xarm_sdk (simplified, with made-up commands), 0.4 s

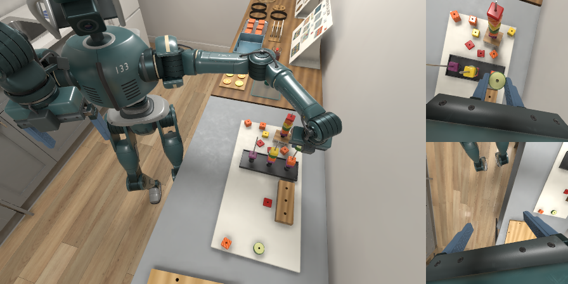R 416 -2 1292, 0 0 -100, 0 100 0, 110. L 393 618 1057, -33 17 -93, 44 90 0, 33. Base. Camera 742 250 1659, -57 9 -81, 18 98 -1
right.set_servo_cartesian([416.4, -2.4, 1291.8, -180.0, 0.0, 180.0])
right.set_gripper_position(850)
left.set_servo_cartesian([393.0, 618.2, 1057.3, 179.7, -21.8, 153.7])
left.set_gripper_position(256)
base.move(0.0, 0.0, 0.0)

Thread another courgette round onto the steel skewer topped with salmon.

right.set_servo_cartesian([416.6, -2.4, 1291.7, -180.0, 0.0, 180.0])
left.set_servo_cartesian([393.0, 617.8, 990.8, 179.8, -21.8, 153.7])
left.set_gripper_position(230)
base.move(0.0, -0.2, 0.0)
